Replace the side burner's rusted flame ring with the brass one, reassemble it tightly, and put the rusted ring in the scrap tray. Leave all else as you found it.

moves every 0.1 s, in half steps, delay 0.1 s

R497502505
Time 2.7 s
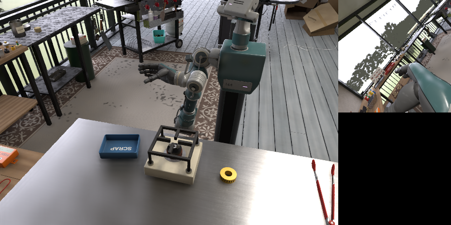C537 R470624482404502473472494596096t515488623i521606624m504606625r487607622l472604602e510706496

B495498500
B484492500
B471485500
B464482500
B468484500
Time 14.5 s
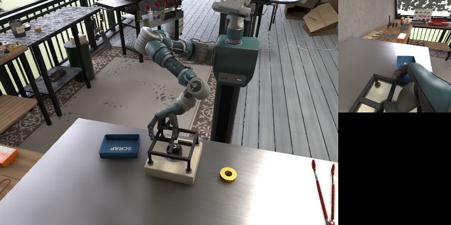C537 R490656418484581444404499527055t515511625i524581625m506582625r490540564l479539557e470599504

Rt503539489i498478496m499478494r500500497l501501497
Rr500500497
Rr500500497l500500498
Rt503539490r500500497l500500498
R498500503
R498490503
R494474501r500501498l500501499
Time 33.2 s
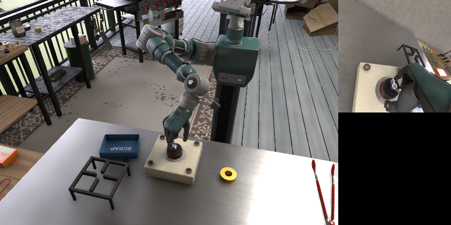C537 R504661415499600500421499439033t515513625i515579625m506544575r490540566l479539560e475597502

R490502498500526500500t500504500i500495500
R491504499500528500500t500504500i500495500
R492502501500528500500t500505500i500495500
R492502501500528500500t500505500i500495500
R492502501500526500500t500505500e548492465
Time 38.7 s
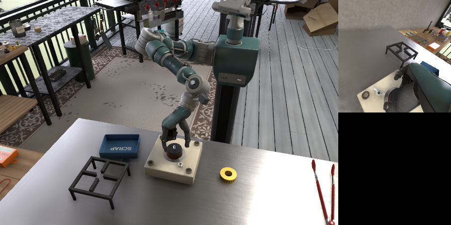C537 R502657409510591459403499474040t515509625i515584626m506543574r490540566l479539560e469600505

R491520528473500493500
R496516512486500495500
hold
hold
R498502503500500500500
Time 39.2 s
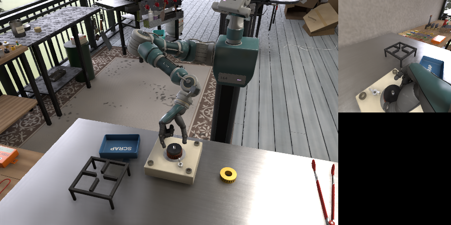C537 R500659415515579440403499475040t515509625i515584626m506543574r490540566l479539560e461604514

hold
R496504502
R496514502
R498524503
R499528502
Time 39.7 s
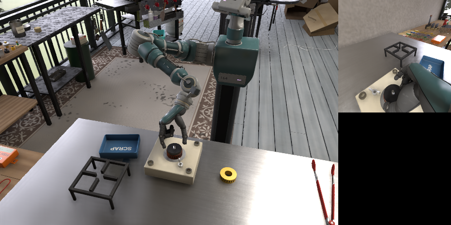C537 R500661415515579440403499475040t515509625i515584626m506543574r490540566l479539560e461606513

R499524502
R498514503
R498506503
hold
Rt500501500i500498500
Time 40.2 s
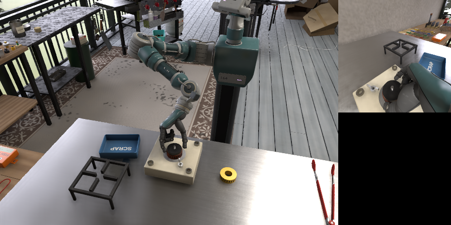C537 R500665415515579441403499475040t515509625i515584626m506543574r490540566l479539560e461607512

Rt500507500i500492500
Rt500511500i500489500
Rt500510500i500495500
Rt500499500
Rt500504499i501492499m500500499r500500499l500500499
Rt501511498i502485497m500500497r500500497l500500497
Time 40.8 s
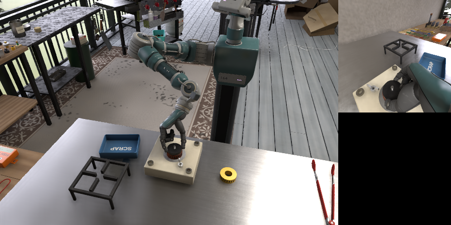C537 R500665415515579440403499475031t515515625i515578626m506543574r490540566l479539560e461607512

Rt501516497i502483496l501500497
Ri502484497m500500497r500500497
Rt501518497i502482497m500500497r499500497l501501498
Rm500500497l500500498
Rm500500497r500500497l500500498
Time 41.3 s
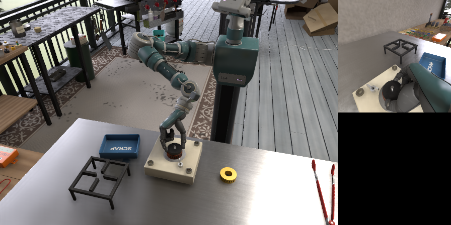C537 R500665415515579441403499475029t515516624i515576625m506543569r490540561l479540556e461607512

Rm500500497l500500498
R497498500t502518497m500500497r500501497l500501498
R499490502
R498478503m500500497l500501498
R498468503
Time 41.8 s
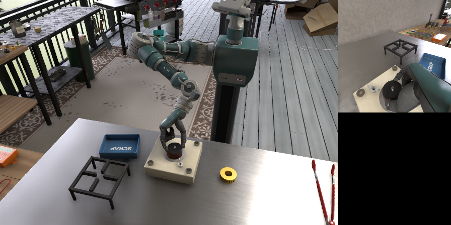C537 R500663415515579440403499474028t515516624i515576626m507543565r490541557l478541552e461606513

R492460501m500501498r500501499
R468456490
R439458479498500499500
R414468469m500501500r499501499l500501499
R400478462e503496495
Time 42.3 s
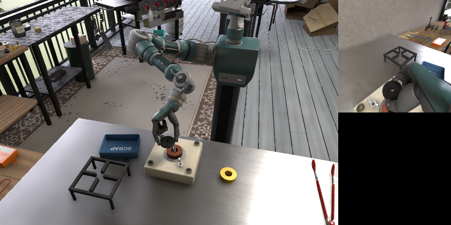C537 R489652410515579440403499474029t515516624i515576626m506545563r490542556l478541551e458606518

R395490459500498500500e506498487
R395498459e508504481
R393506457e510510475
R393512457e513512468
R395520459e516514463
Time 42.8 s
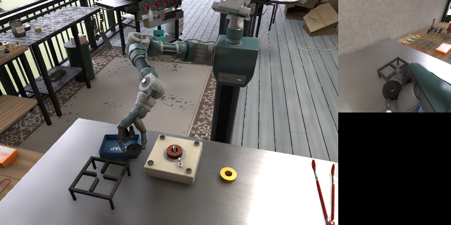C537 R463651399516579441404500474029t515516624i515576626m506545563r489542556l478542551e456609518

R399526459e520516458
R409532463499498502500t503518497r500501500e520520453
R424536469e521522456
R446538480e520516460
R468534487498500499500
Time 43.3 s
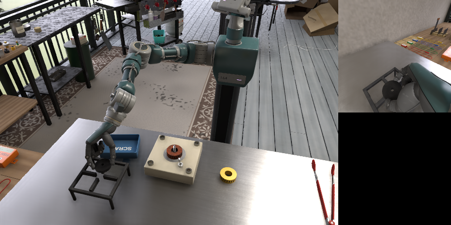C537 R439659389516579441404499472029t516516624i515576626m506545563r490543556l478542551e458617511

R485528494
R496522499
R500514500
hold
hold
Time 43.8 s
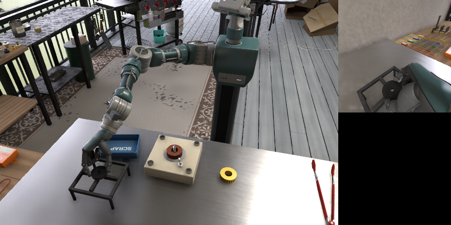C537 R437665388516578440404499472029t516516624i515576626m506545563r490543556l478542551e459620508

hold
Rt501509499i501491499
R497498500t499500500i500499500
Rt500499500i500501500
Rt500499500i500501500
Rt501498500i500502500
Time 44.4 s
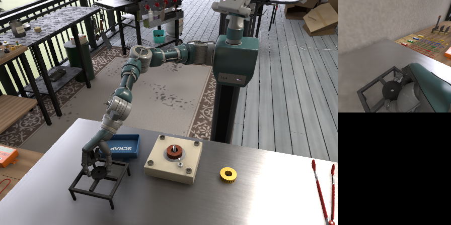C537 R437664388516579440404499472032t515514624i515577626m506545563r490543556l478542551e459620508

R499498502i500502500
R502486504t500492500i500509500m500499504r500498503l501499503
R510470507t499493500i500509500m500499506r500499503l500499503
R535456517m500500506r500498506l501498506
R559448527t500499500m500500506r500500504l500499504
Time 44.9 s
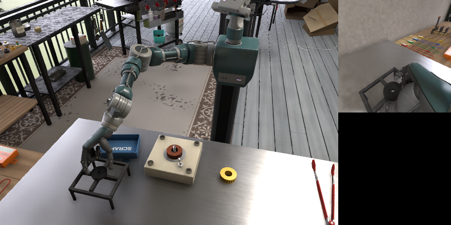C537 R438661388516578440404499472042t515507624i515585626m506544566r490542558l478541553e459619509

R581454537m500499505r500500502l500500503e503446519
R595464542503502500500m500499504r500500502l500500502
R601476544r500500502
R603488545r500500502
R603500548r500500502l501500501
